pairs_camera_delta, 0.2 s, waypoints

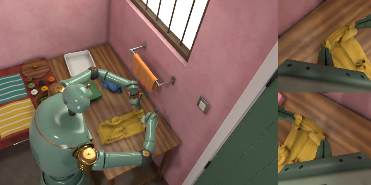R 64 225 1903, -7 27 96, 95 31 -2, 2. L 0 116 1983, 22 76 61, -38 65 -66, 2. Base. Camera 1672, 12 -63 -77

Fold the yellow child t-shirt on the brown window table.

R: position x=-16 y=-7 z=-27 rotation rx=-0.3 ry=-1.6 rz=+0.6 grip=-2 | L: position x=-19 y=-10 z=-25 rotation rx=-1.4 ry=-0.7 rz=+1.0 grip=-2 | base forward=+0 left=+0 turn_left=+0.0
